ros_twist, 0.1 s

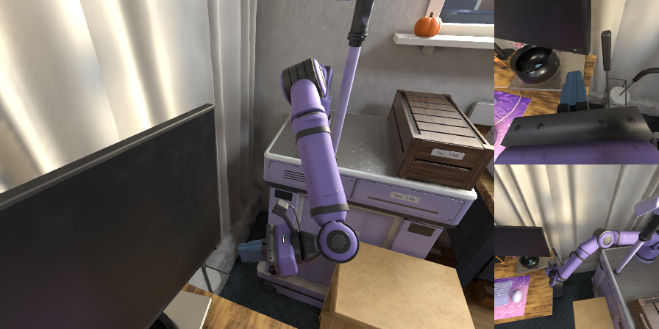R 226 765 999, 92 30 -25, 32 -95 1, 0. Camera 97 1081 1454, 31 -77 -56, -93 -37 0

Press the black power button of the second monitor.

twist: {linear: {x: 0.049, y: 0.058, z: -0.015}, angular: {x: 0.07, y: -0.03, z: -0.11}}
gripper: {position: 0.000}
